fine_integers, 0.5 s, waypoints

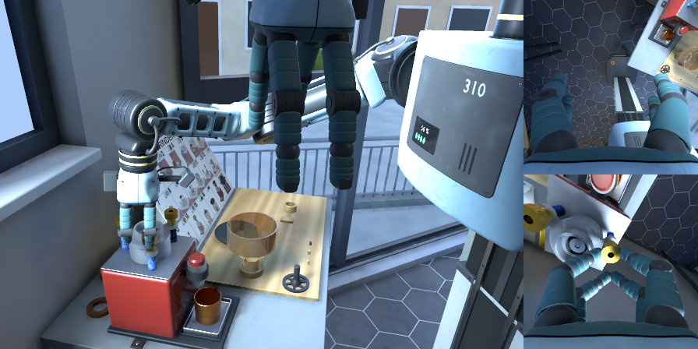R 569 -148 225, 10 1 -99, -10 99 0, 18, tips 19 -17 131, 19 18 131, -19 6 127, -19 -6 127. L 383 153 506, 0 0 -100, 0 -100 0, 112, tips 19 66 131, 19 -66 131, -19 -66 131, -19 66 131. Base. Camera 460 435 605, -17 -89 -42, -98 17 3
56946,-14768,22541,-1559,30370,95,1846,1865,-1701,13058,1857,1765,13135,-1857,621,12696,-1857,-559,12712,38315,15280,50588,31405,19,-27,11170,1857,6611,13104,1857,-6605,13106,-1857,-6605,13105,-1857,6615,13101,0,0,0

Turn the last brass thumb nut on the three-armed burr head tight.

56493,-16095,22519,9586,28894,-459,3118,1854,-2455,13076,1857,2479,13084,-1857,1754,12880,-1857,-1698,12899,38266,15260,50603,31406,21,-9,11170,1857,6611,13104,1857,-6605,13106,-1857,-6605,13106,-1857,6614,13101,2,1,-4
